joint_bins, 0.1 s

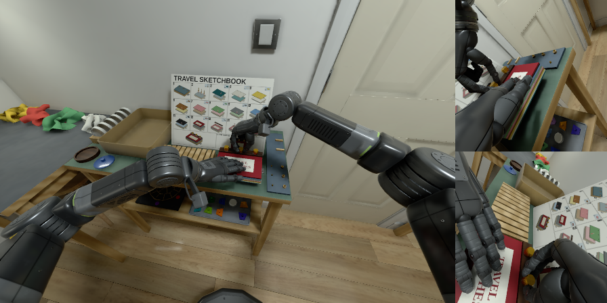R joints 96 25 -78 79 93 -61 -14, 594 -12 877, 1 4 -100, 42 91 3, 9, tips 10 35 123, 24 57 125, 7 61 125, -10 40 60, -21 40 55. L joints 66 41 -57 126 54 -72 26, 453 55 832, 9 -8 -99, -67 73 -12, 30, tips 56 -104 75, 27 -143 96, 4 -154 102, -18 -145 98, -40 -123 85. Torso joints 172. Base. Head 4 33. Camera 171 6 1257, 73 6 -68, 7 -100 -1

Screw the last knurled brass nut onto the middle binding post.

132 128 122 138 104 124 176 0 129 129 127 128 127 128 128 128 128 128 128 128 128 128 128 128 128 128 128 128 128 128 39 128 128 128 128 128 128 128 128 128 128 128 128 128 128 128 128 128 128 128 128 128
